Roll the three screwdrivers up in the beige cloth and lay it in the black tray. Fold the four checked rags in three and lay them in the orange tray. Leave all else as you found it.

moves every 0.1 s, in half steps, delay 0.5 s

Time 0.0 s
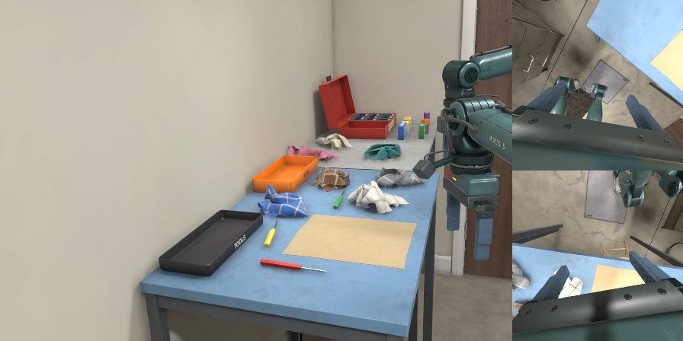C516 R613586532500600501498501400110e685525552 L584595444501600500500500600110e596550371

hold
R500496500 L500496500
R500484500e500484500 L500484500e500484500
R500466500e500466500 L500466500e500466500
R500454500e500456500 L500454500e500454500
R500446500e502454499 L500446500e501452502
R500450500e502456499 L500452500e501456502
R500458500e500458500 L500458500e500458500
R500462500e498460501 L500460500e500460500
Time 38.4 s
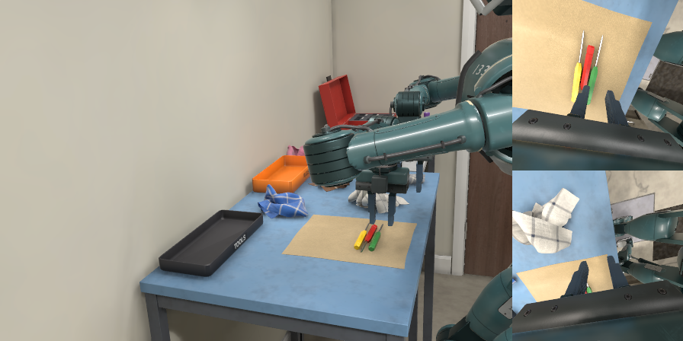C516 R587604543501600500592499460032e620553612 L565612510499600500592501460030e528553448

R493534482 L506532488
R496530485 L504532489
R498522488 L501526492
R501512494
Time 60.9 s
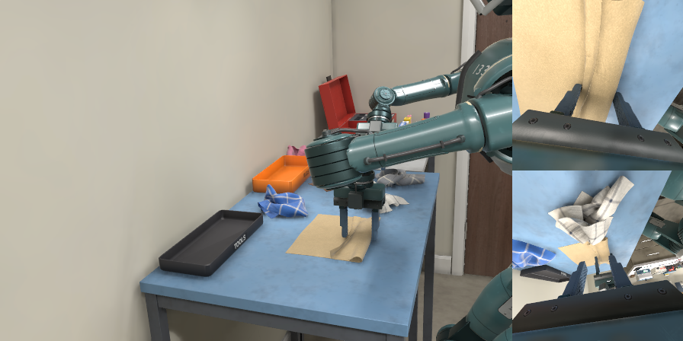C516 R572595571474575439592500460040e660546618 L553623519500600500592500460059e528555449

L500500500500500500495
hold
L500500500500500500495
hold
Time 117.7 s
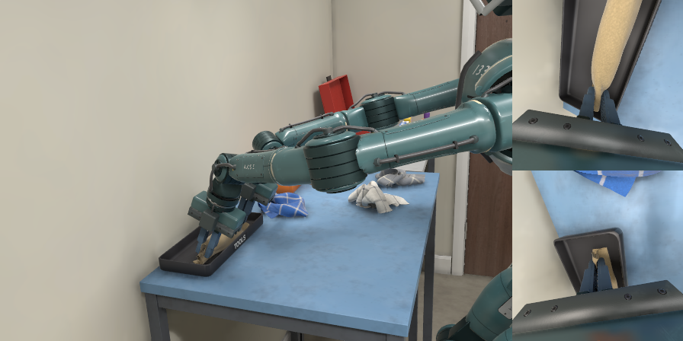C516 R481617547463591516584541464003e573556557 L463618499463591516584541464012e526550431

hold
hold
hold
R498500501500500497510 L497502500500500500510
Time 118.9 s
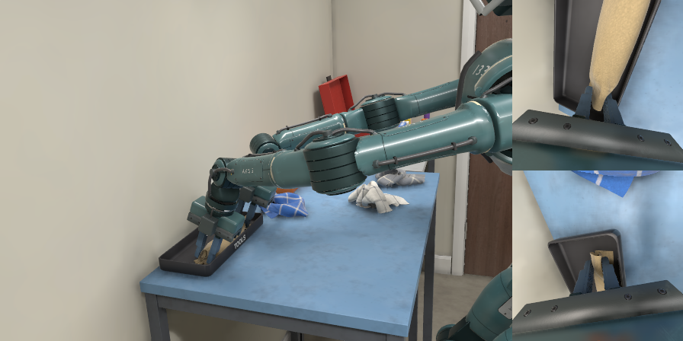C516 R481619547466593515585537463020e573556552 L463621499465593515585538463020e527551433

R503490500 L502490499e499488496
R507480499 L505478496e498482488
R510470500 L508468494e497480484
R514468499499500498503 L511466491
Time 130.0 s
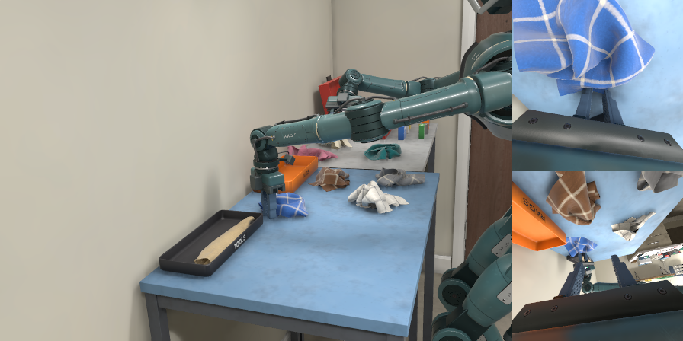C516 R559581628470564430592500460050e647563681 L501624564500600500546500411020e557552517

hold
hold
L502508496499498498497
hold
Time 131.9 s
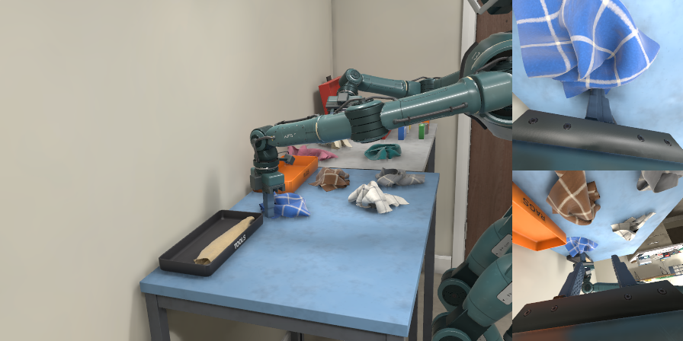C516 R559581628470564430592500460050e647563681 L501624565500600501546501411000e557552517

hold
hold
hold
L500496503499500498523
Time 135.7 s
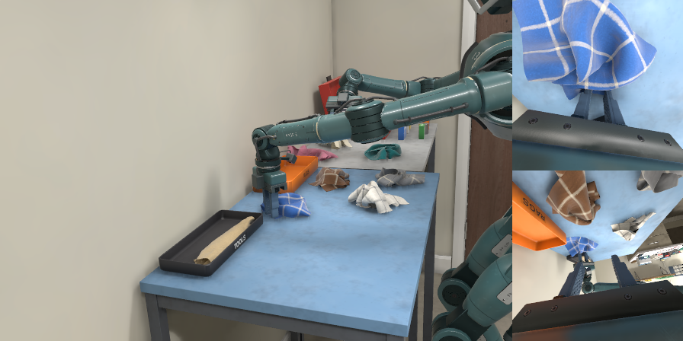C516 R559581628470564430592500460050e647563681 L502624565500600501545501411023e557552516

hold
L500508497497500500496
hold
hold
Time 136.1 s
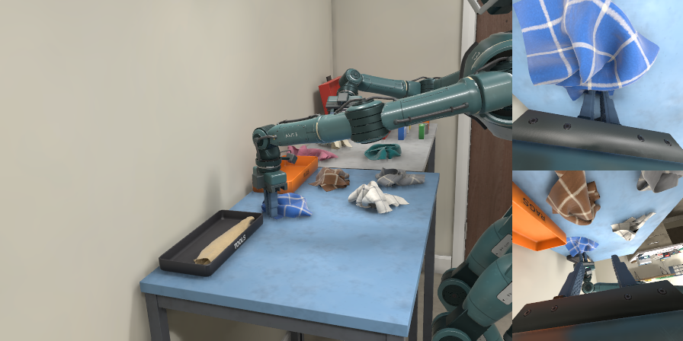C516 R559581628470564430592500460050e647563681 L502624566500600501545501411011e557552516

hold
L500506497499500498495
hold
L500508497
hold
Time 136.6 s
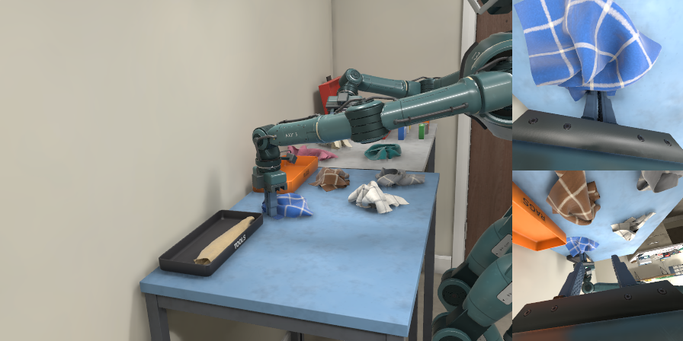C516 R559581628470564430592500460050e647563681 L502624566500600501545501411005e557552516

hold
hold
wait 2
L502494499498500501500
L502482499497498503510
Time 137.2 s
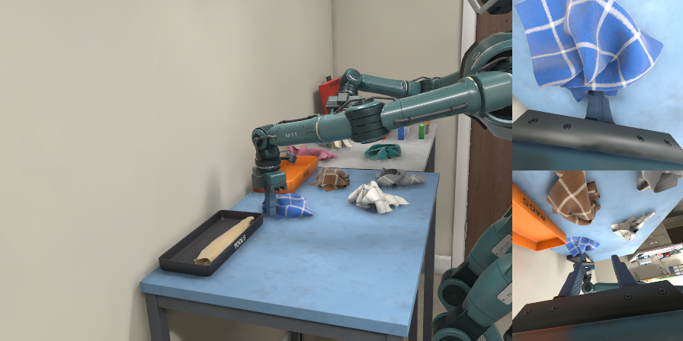C516 R559581628470564430592500460050e647563681 L502624566500600501545501411000e557552517

L500474500498498501509
L498472501497500500519
L498476504
L498480507500500500521
L496486508
L495492509500500500510
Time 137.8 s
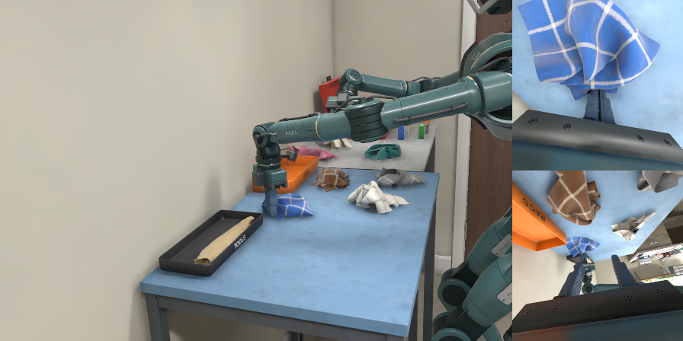C516 R558581628470564430592500460050e647563681 L502621565499600500546500411006e557551515

L494498512
L496498514500500500507
L496500511
L498500510
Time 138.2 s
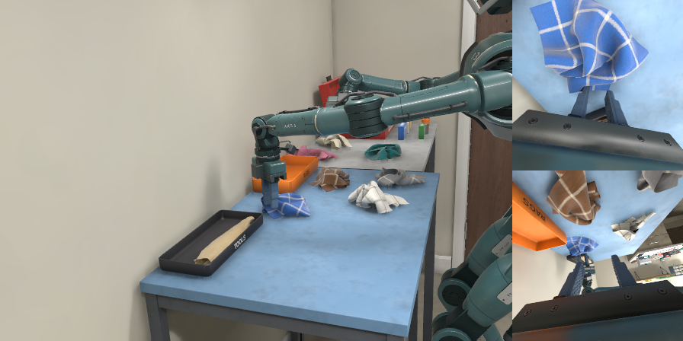C516 R558581628470564430592500460050e647563681 L502616566500600499546500411031e556549516

hold
hold
hold
L498490501494500512500
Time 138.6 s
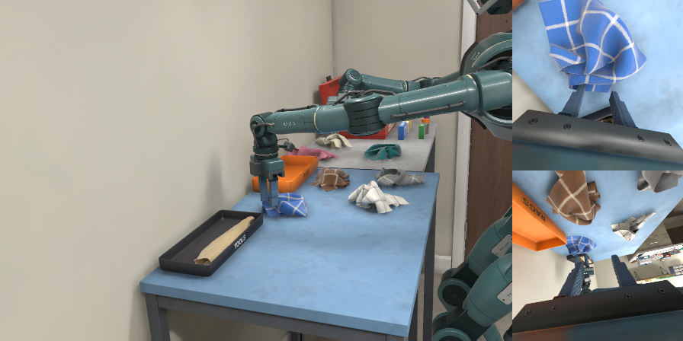C516 R558581628470564430592500460050e647563681 L501616569500600499546499411045e557549520

L497480505489500522503
L498482510491500520500
L499490514493500516504
L495498519
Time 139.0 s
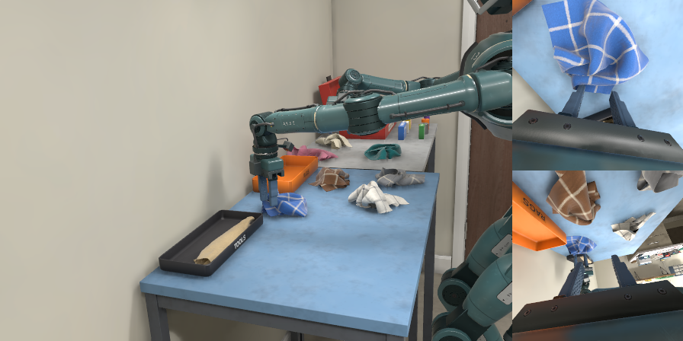C516 R559581628470564430592500460050e647563681 L501616570500600499546499411045e557549521

L496502524
L497510518
L499516508
L498524501
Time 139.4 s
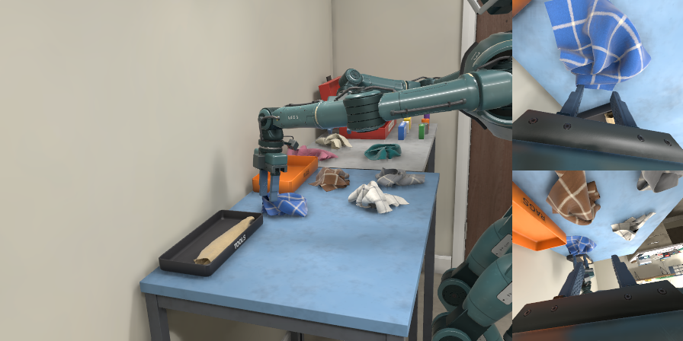C516 R559581628470564430592500460050e647563681 L500613571487599493546500411049e556546519

L500528500
L500530500
L500524500
L500514500
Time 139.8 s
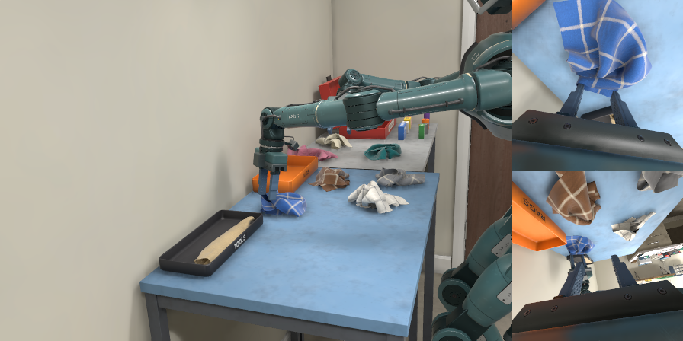C516 R559581628470564430592500460050e647563681 L500614575485599492546500411049e557547523

hold
hold
hold
L500500500500500500490
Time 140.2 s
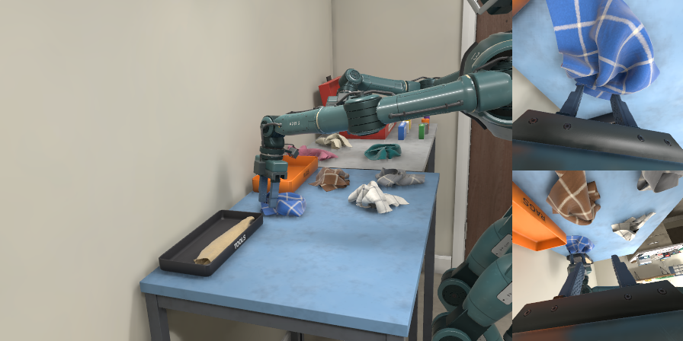C516 R558581628470564430592500460050e647563681 L499620575485599492546500411049e558550525

L500500500500500500490
L500500500500500500490
L500500500500500500490
L500500500500500500490
L500500500500500500490
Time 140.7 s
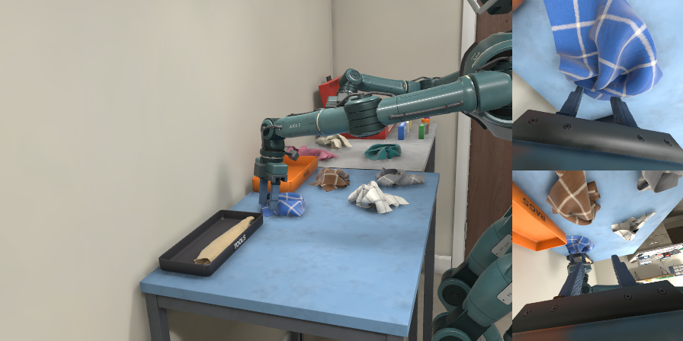C516 R559581628470564430592500460050e647563681 L500621575485599492545500411049e558551525

L500500500500500500490
L500500500500500500490
L500500500500500500493
L500500500500500500495
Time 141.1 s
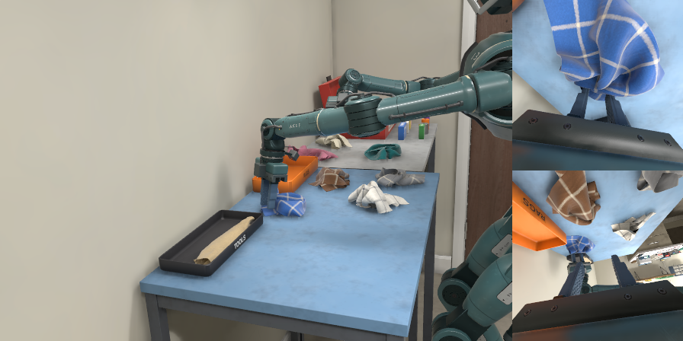C516 R559581628470564430592500460050e647563681 L500621575485599492545500411030e558551525

hold
hold
hold
hold
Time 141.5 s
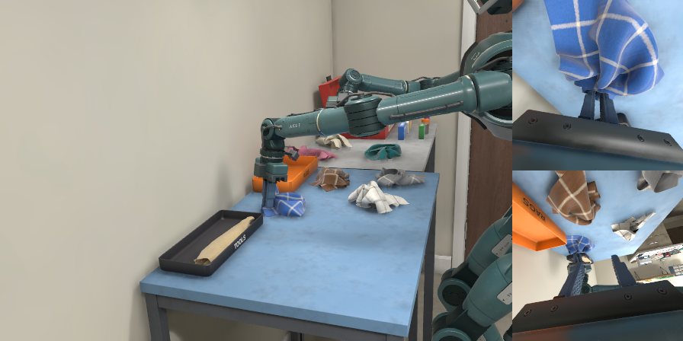C516 R559581628470564430592500460050e647563681 L500621575485599492545500411009e558551525

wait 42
L506480498503486497500
L511460494506470495500
L514446491508464494500e490468478
L516442492506464492500
L516436492506464492500
L516436492508464491500
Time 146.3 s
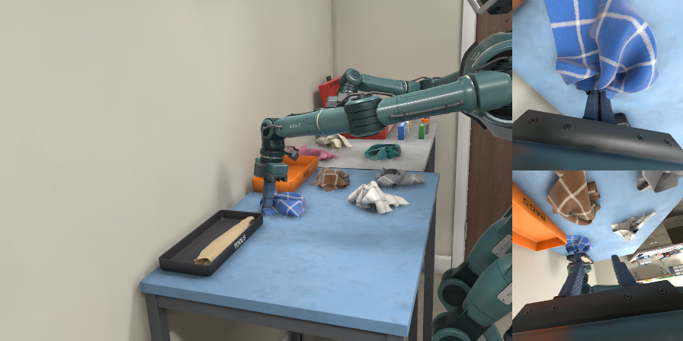C516 R559581628470564430592500460050e647563681 L500621575485599492545500411002e558551525

L518438493508464491500
L518442493506464492500
R499500498498502501500 L516448495506466495500
R499500498497504503500 L513456494507464497500
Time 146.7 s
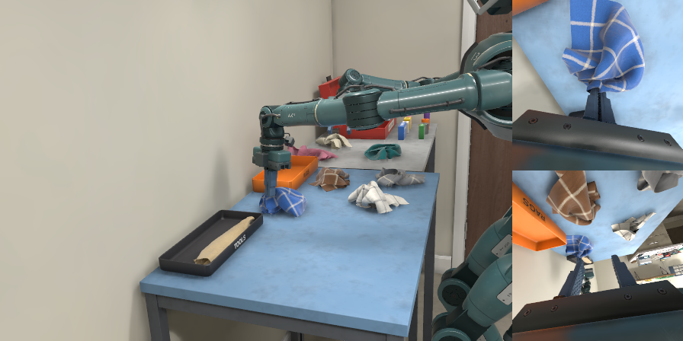C516 R558581628470564430592500460050e647563681 L502610574491599494565502424002e556545521

R500498497495508504500 L513462497507464499500
R501496494493510503500 L514464499506464501500
R501496494493512503500 L514466499504464502500e501482479
R501496492494512505500 L514468501505464503500e501480479
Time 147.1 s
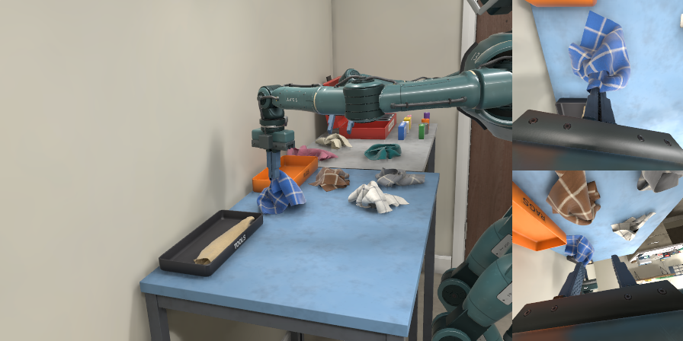C516 R558581628470564430592500460050e647563681 L506597572497600498583501444002e555540515

R504494489492512506500 L514472501505462503500
R504496486491510505500 L514472501505462503500
R503494487493510503500 L514472504505464503500
R504494486494512505500 L514474504504464502500
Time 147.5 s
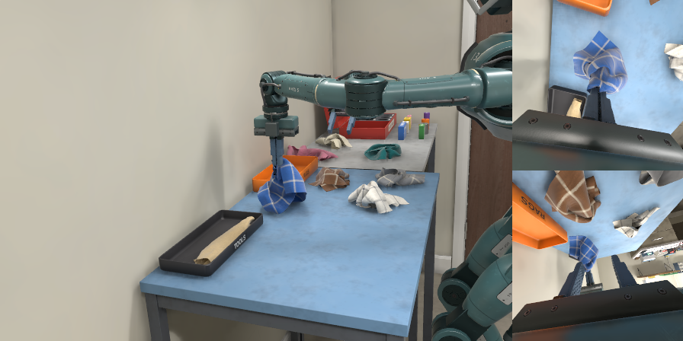C516 R558580627465561429590501456050e649565682 L509589571498600502595503468002e555537510

R506492485494512505500 L515474506504464502500
R507492484493512503500 L515474506505464503500
R506492482491510505500 L514476504505462503500
R506494482492510506500 L512476506505462503500
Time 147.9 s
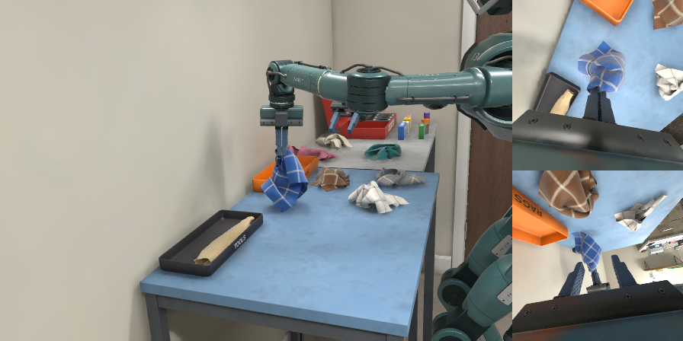C516 R559579625456556429585501448050e653567683 L512582572494600505600506496002e555534506

R505494483494512505500 L513476507505464503500
R506494482493512503500 L515476506505464503500e502480496
R506494482493510503500 L514476504505464503500e502482496
R505494483494510505500 L513474507505462503500
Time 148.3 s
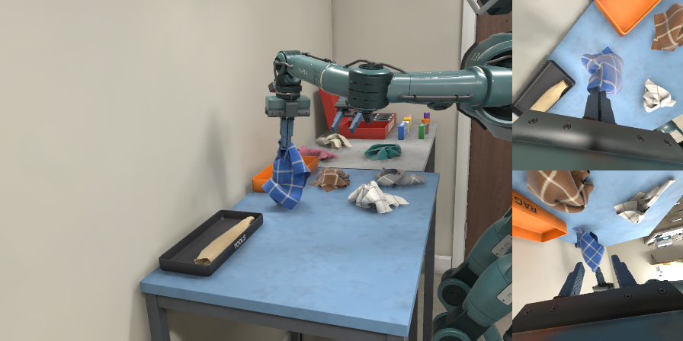C516 R560578622449551431581501441050e657568684 L515576573491599506597508522002e556532504

R502494483495512507500 L513474507505464503500
R502496480495514507500e510500502 L515474509505464503500
R504496476495514507500 L515474509507464505500
R503492475494514508500 L514472511505464506500
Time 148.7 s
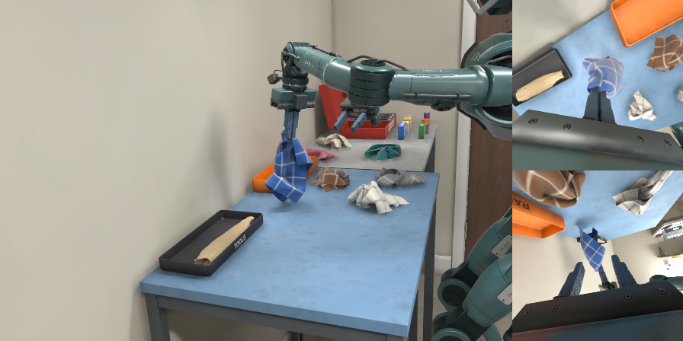C516 R561577618441545433575501434050e661569684 L518571574486599507587509548002e556529502

R503492472494514508500 L516472513505464506500
R503492472495514507500 L519472513507462505500
R503494472495514507500 L517474512505462503500
R502494470495514507500 L516472513504464505500
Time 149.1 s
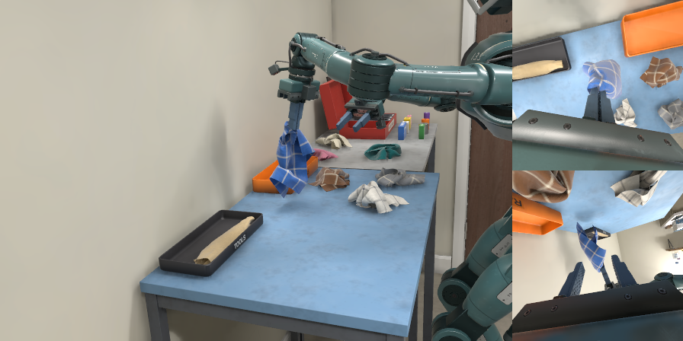C516 R562576614433540437569501428050e663569684 L521566575481598506571509570002e556526502

R503494472495514507500 L516474513505464506500
R501492473496514508500 L514476511505464506500e504480515
R500494474496514508500 L514476511507464505500e505476516
R500494477495514507500 L513478510507464505500
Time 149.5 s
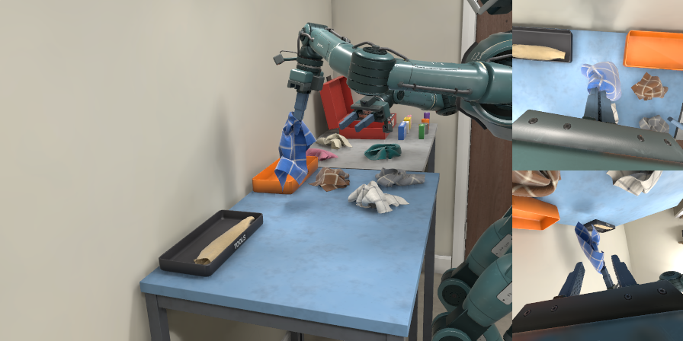C516 R562574608425534443561502421050e663573682 L524560578476597505549508587002e556524504

R501494479495514507500 L512482508505464506500
R499494483494514508500e500538459 L512484508504464505500e507478518
R500494487494514508500 L508486506505462503500e509472514
R501496492495514507500 L507488505507466505500e507476512
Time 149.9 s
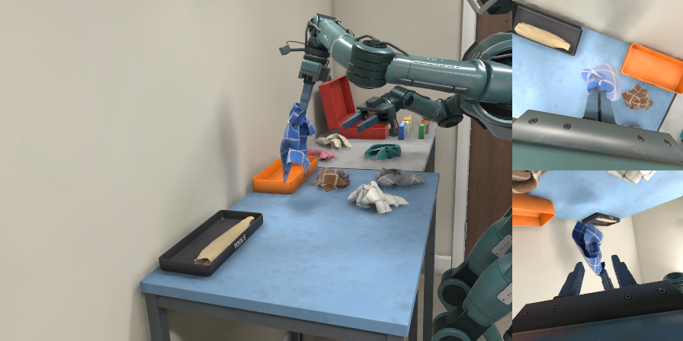C516 R563573602418527450552502415050e662583675 L528554581471596501524506597002e557520508

R501498494 L504494502504478505500
hold
hold
R500500500
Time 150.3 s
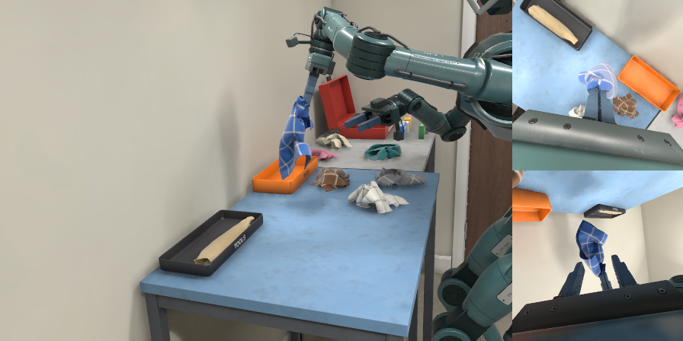C516 R563572598412521458543501410050e661593666 L530550582468595496497503600002e558516512

hold
hold
hold
hold
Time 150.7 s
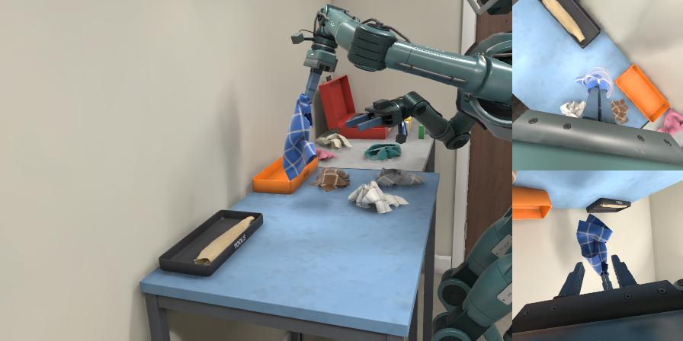C516 R563571596409518463537500407050e662597661 L531549583466594493480500598002e559513514

hold
hold
hold
hold
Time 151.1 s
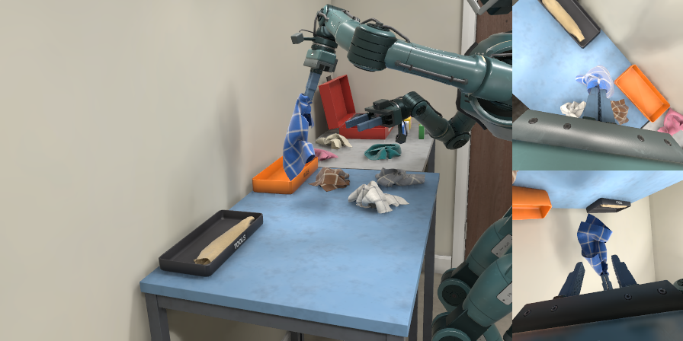C516 R563571596409518463537500407050e662597661 L531549583466594493480500598002e559513514

hold
hold
hold
hold
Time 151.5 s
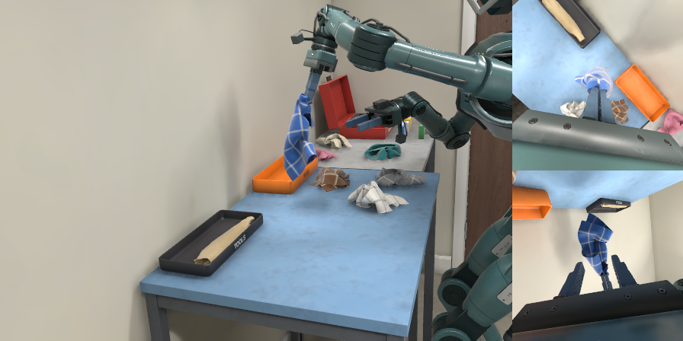C516 R563571596409518463537500407050e662597661 L531549583466594493480500598002e559513514

hold
hold
hold
hold
